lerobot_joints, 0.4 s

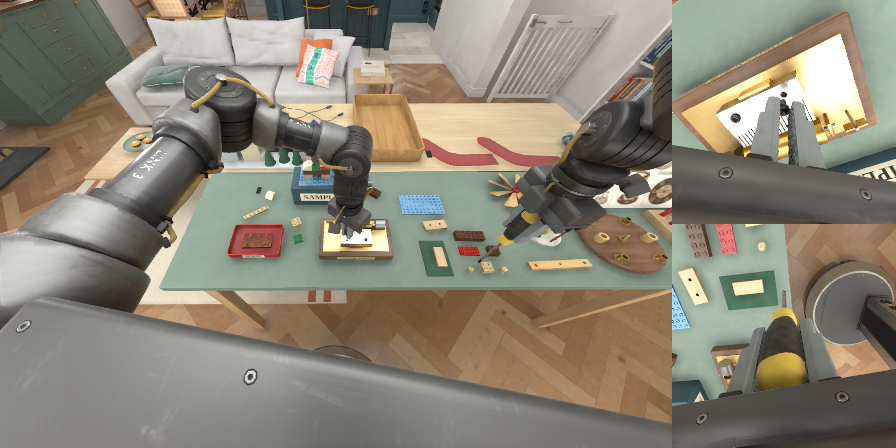R joints 131 42 -125 127 -68 20 -118, 432 -300 296, 0 0 -100, -96 -29 0, 29. L joints 93 4 -111 93 -69 2 149, 491 43 105, 0 0 -100, 50 87 0, 10. Torso joints 781. Base. Head 10 54. Camera 122 12 667, 57 10 -81, 17 -98 0
{"right_j1.pos": 130.9, "right_j2.pos": 42.3, "right_j3.pos": -124.9, "right_j4.pos": 126.7, "right_j5.pos": -68.1, "right_j6.pos": 20.0, "right_j7.pos": -117.6, "right_grip.pos": 26, "left_j1.pos": 92.9, "left_j2.pos": 4.2, "left_j3.pos": -111.3, "left_j4.pos": 93.1, "left_j5.pos": -68.6, "left_j6.pos": 1.7, "left_j7.pos": 148.7, "left_grip.pos": 9, "t1.pos": 780.8, "forward.pos": 0.0, "left.pos": 0.0, "turn_left.pos": 0.0, "pan.pos": 10.0, "tilt.pos": 54.4}

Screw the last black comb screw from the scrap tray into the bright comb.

{"right_j1.pos": 130.9, "right_j2.pos": 42.3, "right_j3.pos": -124.9, "right_j4.pos": 126.7, "right_j5.pos": -68.1, "right_j6.pos": 20.1, "right_j7.pos": -117.6, "right_grip.pos": 0, "left_j1.pos": 92.6, "left_j2.pos": 2.1, "left_j3.pos": -112.4, "left_j4.pos": 91.7, "left_j5.pos": -69.8, "left_j6.pos": 0.9, "left_j7.pos": 149.6, "left_grip.pos": 0, "t1.pos": 780.8, "forward.pos": 0.0, "left.pos": 0.0, "turn_left.pos": 0.0, "pan.pos": 9.8, "tilt.pos": 54.4}
